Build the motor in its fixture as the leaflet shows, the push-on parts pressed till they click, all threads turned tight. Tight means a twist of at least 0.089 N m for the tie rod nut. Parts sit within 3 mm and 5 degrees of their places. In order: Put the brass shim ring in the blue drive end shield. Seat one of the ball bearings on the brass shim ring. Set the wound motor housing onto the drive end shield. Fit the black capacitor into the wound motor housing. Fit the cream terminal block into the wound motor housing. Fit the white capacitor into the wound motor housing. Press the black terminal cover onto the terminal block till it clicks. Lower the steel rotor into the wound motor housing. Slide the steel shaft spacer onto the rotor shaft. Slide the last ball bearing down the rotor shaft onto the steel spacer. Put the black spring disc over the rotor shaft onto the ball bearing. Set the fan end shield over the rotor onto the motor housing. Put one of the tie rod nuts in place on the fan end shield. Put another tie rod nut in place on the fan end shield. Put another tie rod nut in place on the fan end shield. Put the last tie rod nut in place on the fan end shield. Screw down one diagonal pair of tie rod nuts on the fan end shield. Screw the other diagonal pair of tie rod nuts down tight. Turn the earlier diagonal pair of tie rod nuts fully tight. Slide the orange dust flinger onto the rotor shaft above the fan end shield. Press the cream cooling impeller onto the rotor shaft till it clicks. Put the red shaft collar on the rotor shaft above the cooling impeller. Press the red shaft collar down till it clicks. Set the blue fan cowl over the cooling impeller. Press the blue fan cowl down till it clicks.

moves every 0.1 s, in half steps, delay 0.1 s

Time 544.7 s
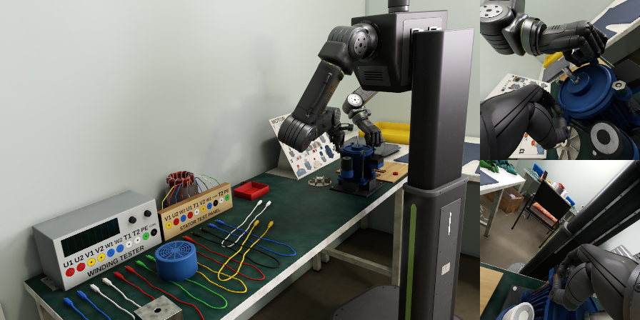C517 R625616632505599491541489409003t515527590i516548591m505536560r492534553l483532548e668541687 L591616632505599509451510413002t514471590i515450591m505464560r492466553l482467548e537573546

R502498501499620502500t505530475r500500498 L504498502500620500500t506471476i507528474m500500497r500500498l500500498e428434621
R502498501497588501500m500500497r500500498l500500498 L504498502501588498500r500500498l500500498
R503498499497548501500 Lm500500497r500500498
Ri508471471m500500498r499500498l500500498 Lr500500498l500500498
R502498496
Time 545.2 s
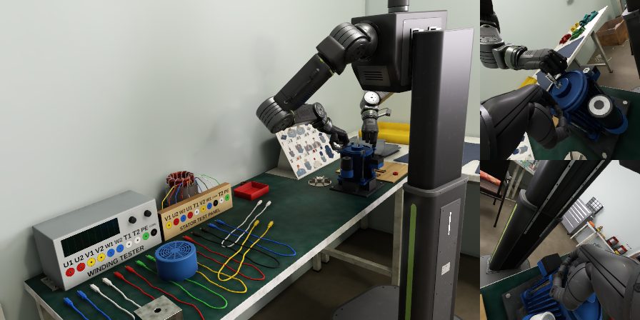C517 R625616633498599490474490404002t515529590i515550592m505536556r492534551l483533546e689539685 L591616632509599504407510463001t516471590i515450592m505464555r492466550l482467545e523562564

Rm500501498r500500498l500501498 Li508528473m500499498r500499498l500499498
hold
Rt502517489i504482488m500500499l500501500 Lt501483490i504518489m500500499r500500499l500499500
R502498496500500500500t500499500i500499500m500499501r500500501l500499501 Lt500499500i500501500m500501501r500501501l500501501
Ri500501500l500499501 L505500498500500500500t500501500i500499500l500501501
R501498498500502500500t500498500i500502500 Lt500502500i500498500
R503500499t500498500i500503500 L503500499500498500500t500502499i500497499
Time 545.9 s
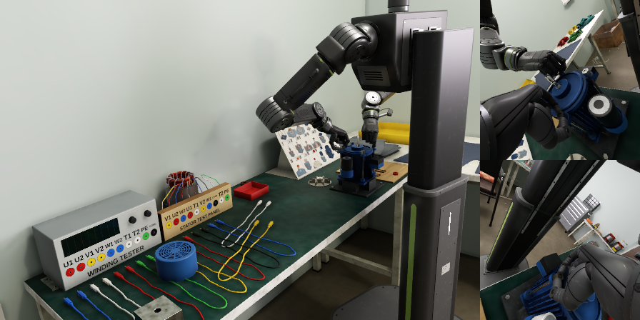C517 R625616633497599490472489405003t515527591i515550592m505536554r492534549l482533544e690539685 L592616632510599504407511465003t516472591i515449592m505464554r492467549l482467544e523561565

R503500499500502500500t501498500i500503500 Lt500502500i499497500
Rt500496500i499504500m500500503r500500502l500500501 L499500497500474500500t499504500i499497500m500500503r500500503l500500501
Rt500497500m500500505l501499502 L499500497500432500500i500498500m500500505
Rt499499500i499501500m500500505l500501503 L500500496500394500500t499502500m500500505l500500503e549550399
Rm500500505r500500502l500501503 L501500494502372501500t499500500m500500505r499499504l500500503
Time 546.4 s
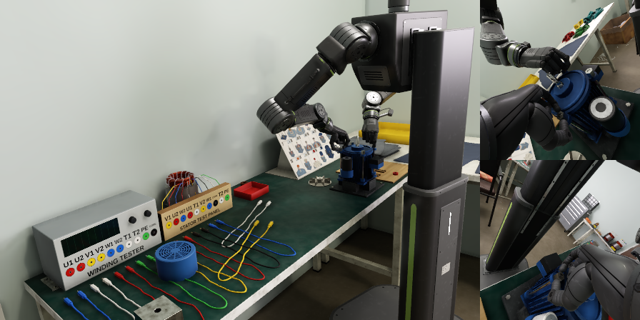C517 R625616633497599490471489405010t515524591i514555592m505536557r492533551l482532546e690539685 L592616632509600504413510452009t515476590i515446592m505464556r492467551l482467545e524563562

Ri500500499l500500502 L500498496502364501500
Ri500500499m500501502r500500502l500500501 L497498496504360502500m500499503l501500503
Rl500500502 L493496496504382502500
R500500500500498500500r500500502 L494498495502422501500r500500501
Ll500500501
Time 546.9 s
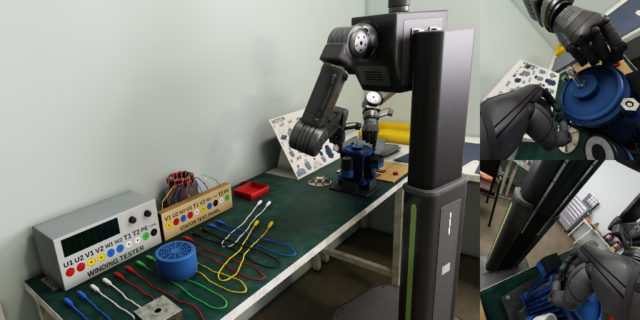C517 R625616633497599490471489405010t514524591i514555591m505537562r492533554l482533549e690539685 L592616632502599510485510402010t514476591i515445592m505463562r491466555l482467549e549578540

L496500498
hold
hold
R500498496t500502500i500497500 L500500496t500497500i500503500
R500498496502502501500t500505500i500495500 L502502496502502501500t500495500i500505500
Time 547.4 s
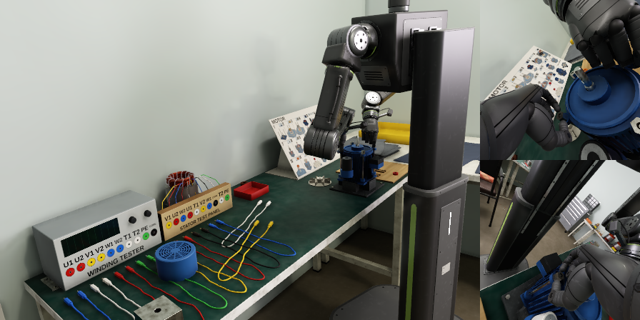C517 R625616633497599490471489405010t514524591i514555591m505537562r492533555l482533550e690539685 L591616632500599510501510401010t514476591i515445592m505463562r491466556l482467550e556580537

Ri501495500
R499500497500502500500i501495500 L501502498500502500500i500505500
R501500498500502500500t500497500i501495500 L499500497500502500500t500503500i501505500
Rt501503497i501495497 Lt501491494i502511493m500500499r500500499l500500499
R502500496500502500500t502516490i503484489m500500498r500501498l500500498 L499500497500502500500t503478485i505520483m500500497r500500497l500500498
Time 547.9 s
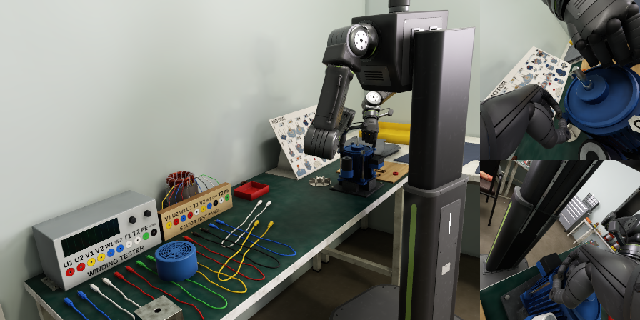C517 R625616633497599490470489405004t514527591i515550592m505537562r492533555l482533550e690539685 L591616632500599511500511401004t514473591i515450592m505463562r491466556l482467550e555580537

R501500498500510500500t504527480i506476478m500500497r500500497l501500498 L501500498500510500500t505471478i507526474l501500498
R501500498500546500500t505529478i507474475 L503498499500546500500m500500497l501500498
R503500499500586500500t505529477i507473474m500500497r500500498l501500498 L504498502500586500500t505471477i508528473m500500497r500500498l501499498
R503500499500612500500t505530476r500500498 L504500502500614500500r500500498
R503500499499618502500m500500497r500500498l500500498 L504500502500618500500m500500497r500500498l500500498
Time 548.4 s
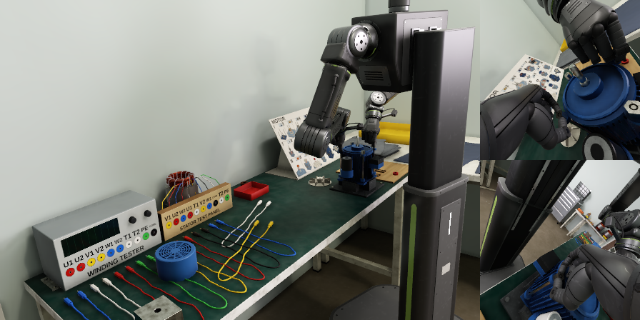C517 R625616633496600492450491414003t514528590i516550591m505537559r492534552l483533548e696538683 L591616631502599510478510403002t515471590i515450592m506463558r491466553l482467547e546577540

R503498499498590504500t506529476r499500498l500500498 L502500501501588498500
R500498500498552504500 L502498501501550498500i508529472m500500498r500500498l500500498
Ri508471473m500500498r500500498l500500498 Lm500500498r500500498
hold
Li508530471m500500498r500499498l500499498
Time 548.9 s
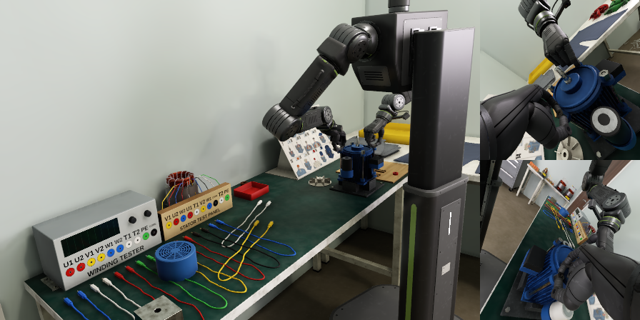C517 R625616633491600495412490454002t513529590i516550592m505537556r492534550l482533545e711542672 L591616632507599507430510429002t518471590i515449592m506463555r492466550l482466545e527566554

Rm500501498r500501499l500501499
Rt504519487i504479486m500500499 Lt500481487i505522484r500500499l500500499
Rt501504498i501496498m500500501r500500501l500500501 L505498498t500496498i501505498m500500501r500501501l500501501
R500500500t500499500i500501500r500499501l500499501 L505498498500500500500t500501500i500499500l500500501
R500500500500498500500t500499500i500502500m500500501 Lt500501500i500498500l500500501
Rt500498500i499503500 L504498497500498500500t500502500i500497500
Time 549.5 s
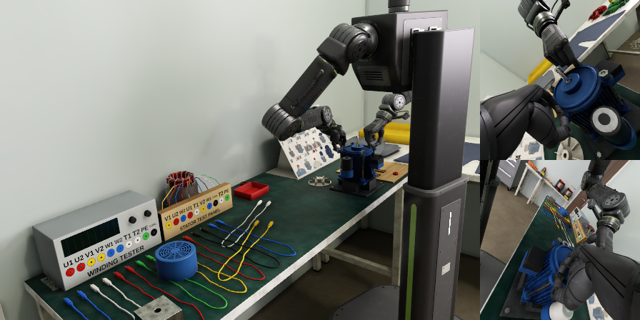C517 R625616633491599495412490455003t513528590i516550592m505537554r492534549l482533545e711542672 L591616632507599507430510430003t518472590i515449593m506463554r492466549l482466544e527566554

Rt500497500i499503500 Lt500502500i500497500
R500500496500482500500t500495500i499504500m500499502r500500501l500500501 L501498498500492500500t499505499i500496499m500500502r500500502l501501502
R500500496500446500500t501497500i500502500m500499505r500500503l501499502 L498498499502480501500t498504500i500498499m500500505
R497500496500410500500m500500505l500501503 L499500497502468501500t497502500m500500505r500499504l501502503
R498500499501384498500m500500505l500500503 L499500497500460500500i500501500m500500505r500500503
